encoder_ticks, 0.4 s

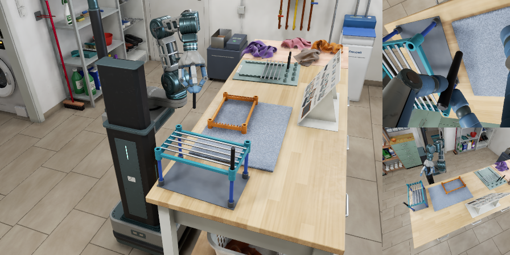R joints 91 24 -23 106 49 70 -103, -169 -360 1174, -37 -20 -91, 47 -88 0, 7, tips 0 -10 156, 97 0 156, 0 15 156, -97 0 156. Torso joints 574. Base. Camera -1337 -861 1812, 77 34 -55, 38 -92 -4
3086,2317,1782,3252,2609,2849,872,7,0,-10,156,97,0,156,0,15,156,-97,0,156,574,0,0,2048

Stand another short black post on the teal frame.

3085,2318,1781,3252,2610,2849,872,0,0,14,140,97,0,156,0,-23,124,-97,0,156,574,-116,-1,2059
